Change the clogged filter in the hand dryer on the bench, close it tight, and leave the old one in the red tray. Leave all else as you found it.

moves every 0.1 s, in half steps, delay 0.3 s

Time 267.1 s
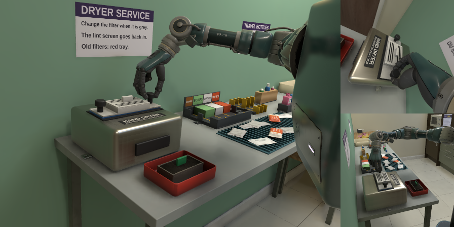C517 R490554471500600499409500458020t517527624i524563626m506561625r490543556l478541551e588512459

R504498498
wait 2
R504498498502498500500t501510497i499493498m500496498
R504498498500496500500t501500500i500499500m500499500
R504498496500496500500t500499500i500501500m500501500
Rt500498500i500502500m500501500
Rt500498500i500502500m500502500
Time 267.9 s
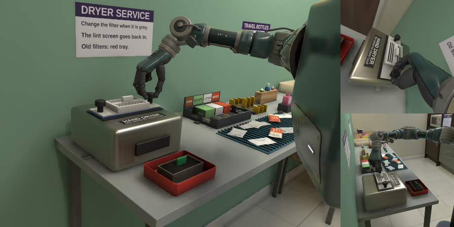C517 R490554471499600500410499457021t517527624i525564626m506562625r490543556l478541551e588512459

R502498498500492500500t500498500i500502500m500503500
R502498496500454498500t499494500i499509500m500509500r500498503l500500502
R502498496500412498500t499496500i499507500m500510500r500497504l500499503
R500498496498386498500t499497500i499505499r500498506l501498506
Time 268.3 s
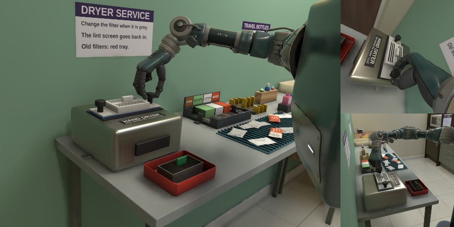C517 R490554471500600500410499456026t517525625i525566626m506565625r490543556l478541551e588512459

R498498496496380498500m500502500
R500498494496378498500t499500500m500499500r500500503l500500503e376452498
R502498494498376498500r500500502l500500502
R504496496498376498500r500500502l500500502
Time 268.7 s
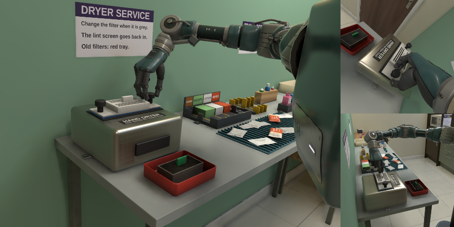C517 R491554471500600500460500408038t516521625i524573625m506574625r490540562l479539556e570503461

R504498496498378498500i500499500r500500502
R504498496498378498500r500500502e425482481
R506498498500378498500l500500501e445464480
R506498498500378498500e463460482
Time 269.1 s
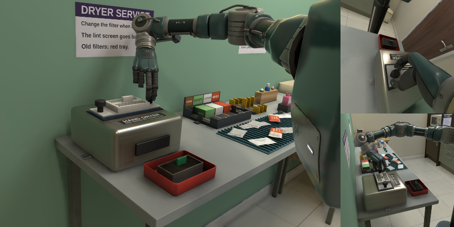C517 R490553470500600499543500410038t515521625i524573625m506573625r490540565l479539559e549497459

R506498498500378500500
R504498498498376500500e506480498
R504498500498378500500
R502498500500378498500
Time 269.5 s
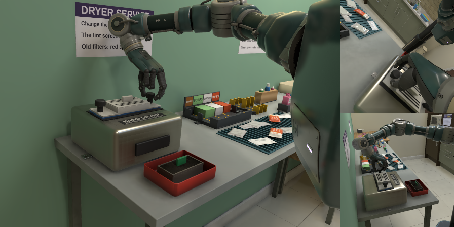C517 R491553470500600500592500462037t515521625i524572625m506573625r490540566l478539559e542491456

R502500500500378500500
R502500498498378500500
R502500498498380500500e588544520
R500498498500380500500e597566518
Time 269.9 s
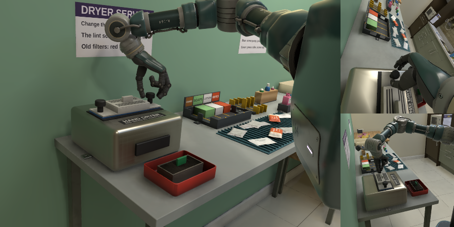C517 R492554471500600500584500555037t515521625i524572625m506573625r490540566l478539560e550489458

R502498500502380500500
R502498500502378500500
R500498498500378500500
R500498498500378498500
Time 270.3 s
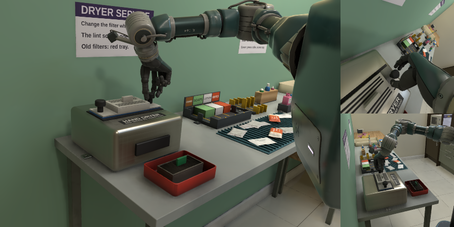C517 R492554471500600499515501599037t515521625i524572625m506573625r490540566l478539560e569500461

R498500498500380498500e591554476
R498500498500386498500e571522479
R498500498498396500500
R500498498498418500500
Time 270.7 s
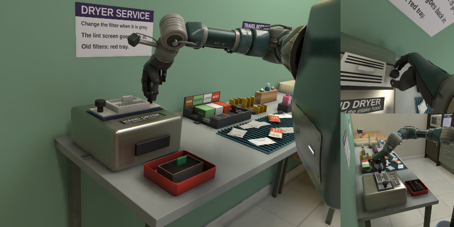C517 R491554471501600500444500583037t515521625i524572625m506573625r490540566l478539560e590514458

R500496500498456502500
hold
hold
hold
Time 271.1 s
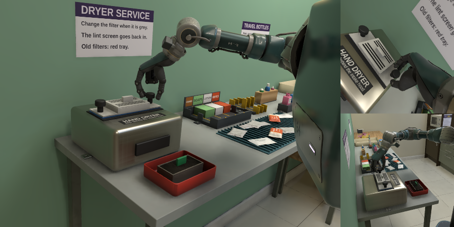C517 R491554471500600501405500530037t515521625i524572625m506573625r490540566l478539560e596515456

Rt500506500i500496500m500495500
hold
Ri500495500m500495500
Rt500505500i500495500m500495500
Rt500505500m500495500
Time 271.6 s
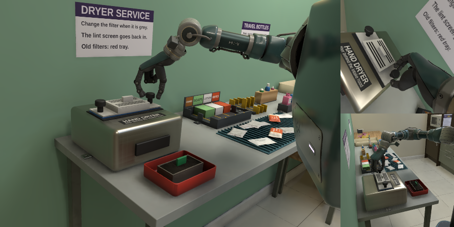C517 R491554471500600500405500530030t515525625i524570625m506570625r490540566l478539560e596515456

R500498496500498500500t500500499i500495500m500495500
Ri500499500m500495500
R500500498t500505499i500499500m500498500
Rt501514497i499496499m500497498r500500498l501500498
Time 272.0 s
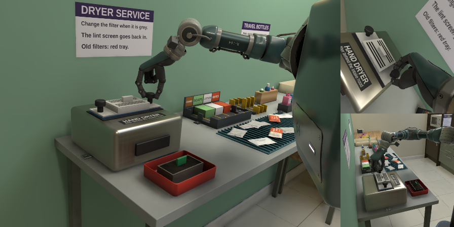C517 R491554471500600500405500530023t515527625i524566626m506565626r490540566l478539560e596515456

Rt502522495i499492498m500494497r500500497
R502500498500518500500t502521494i499492497m500493496l501500497
R502500498500554500500i499491497r500500497
R502500498502584502500t502520494i498490497m499491496r500500497l500500498
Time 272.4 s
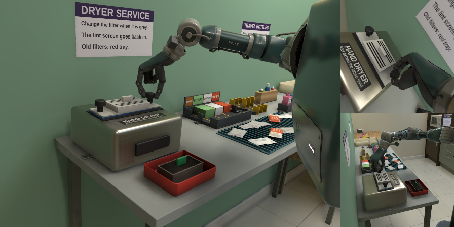C517 R491554471500600500404500529021t515528624i524565626m506563625r490540564l479539558e596515456

R502500498502602502500l500500498
R502498498500612502500r500500497l500500498
R502500500500620502500l500501498
R502500500502622502500
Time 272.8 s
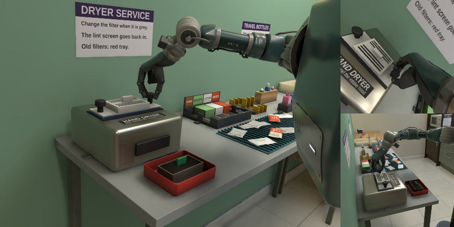C517 R491554471500600500430500571020t515529624i524565625m506564625r490540561l479540555e592512458

R502500498502624502500r500501498l500501498
R502500500502624500500e388462503
R504498500500620500500
R504500498500616500500i499491497r499501498l500501498e409462490
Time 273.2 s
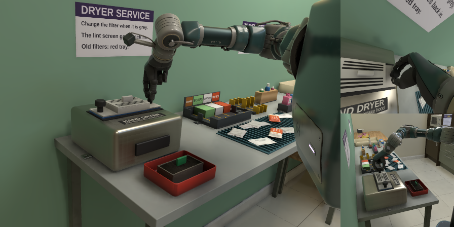C517 R491554470500600500494500600020t515529624i524564625m506563625r490540559l479540554e572505461

R504500498500616500500e415452484
R504498498500620498500e424446479
R504500498500622498500t504521493m500492497r500502499e432452476
R504500498500624500500e445474482
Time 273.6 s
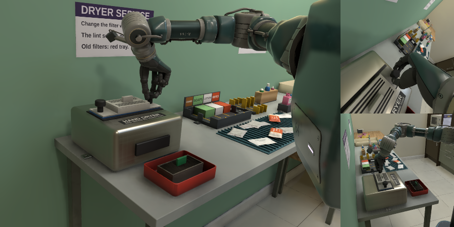C517 R491554470499600500569500572020t514528624i524564625m506563625r490541557l478541551e553497460

R504498498502624502500e463492488
R504498498500624502500
R504498498500624502500
R504498498500626502500e521516509
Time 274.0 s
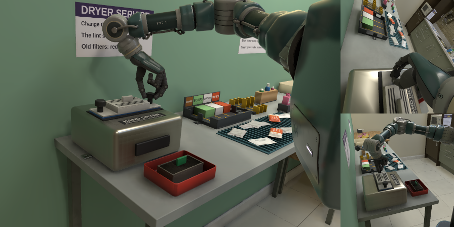C517 R491554470500600500600500496020t514528624i524564625m506563625r490543556l478542551e542491456

R504498498502626502500
R502498498502624502500t506521494
R502498500500624504500
R502498500500626504500e603542519
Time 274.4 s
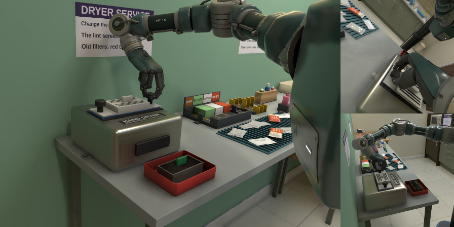C517 R490554470501600501563500422020t513528624i524564625m506563625r490543556l478542551e546493458

R502498500502626504500
R504498500502626504500
R502498498504624504500
R502498498502622506500
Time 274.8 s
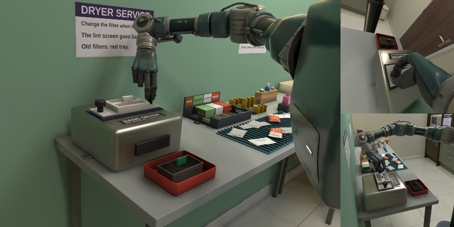C517 R490554471501600500472501404020t514529624i524564625m506564625r490543556l478542551e566500461

R502498498502596506500
R502496498500552506500
hold
hold
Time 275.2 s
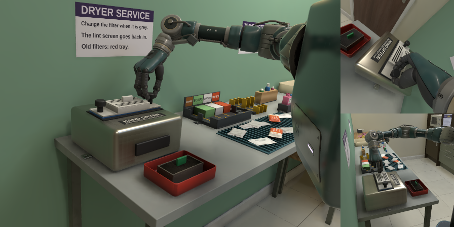C517 R491554471501600500416501446020t515529624i524565625m506564625r490543556l478542551e587511459

hold
hold
Rt504519494i498489497m500490496
R500496496500502500500
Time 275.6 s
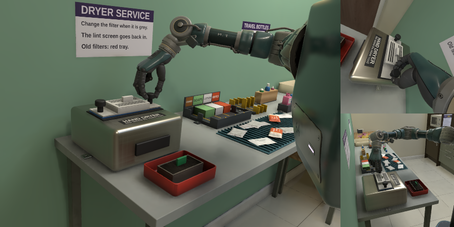C517 R491554471500600500409500458020t515529624i524565625m506564625r490543556l478542551e588512459

hold
hold
R500496496500496500500t503515496i498492498m499493498
Rt501505499i499497499m500498499
